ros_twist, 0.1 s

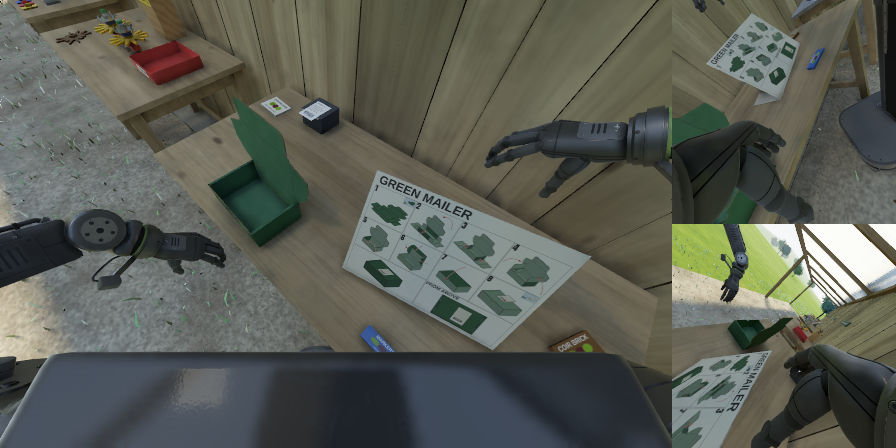R 388 -293 1192, 19 14 -97, 51 83 22, 81, tips 13 -10 103, 18 88 105, 3 88 105, -11 89 103, -24 87 87. L 326 310 961, -2 8 -100, -26 96 8, 74, tips 13 4 104, 18 -83 106, 3 -83 105, -11 -83 102, -23 -82 89. Base. Head 0 58. Camera 121 0 1475, 53 0 -85, 0 -100 0

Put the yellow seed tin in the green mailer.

right_twist: {linear: {x: 0.076, y: -0.257, z: -0.001}, angular: {x: -0.26, y: 0.02, z: -0.09}}
right_gripper: {position: 0.081}
right_thumb: {thumb_x: 0.000, thumb_y: 0.000, thumb_z: 0.000}
right_index: {index_x: 0.000, index_y: 0.000, index_z: 0.000}
right_middle: {middle_x: 0.000, middle_y: 0.000, middle_z: 0.000}
right_ring: {ring_x: 0.000, ring_y: 0.000, ring_z: 0.000}
right_little: {little_x: 0.000, little_y: 0.000, little_z: 0.000}
left_twist: {linear: {x: 0.001, y: 0.004, z: -0.001}, angular: {x: 0.00, y: 0.00, z: 0.00}}
left_gripper: {position: 0.074}
left_thumb: {thumb_x: 0.000, thumb_y: 0.000, thumb_z: 0.000}
left_index: {index_x: 0.000, index_y: 0.000, index_z: 0.000}
left_middle: {middle_x: 0.000, middle_y: 0.000, middle_z: 0.000}
left_ring: {ring_x: 0.000, ring_y: 0.000, ring_z: 0.000}
left_little: {little_x: 0.000, little_y: 0.000, little_z: 0.000}
cmd_vel: {linear: {x: 0.000, y: 0.000}, angular: {z: 0.00}}
head: {pan: 0.00, tilt: 0.00}
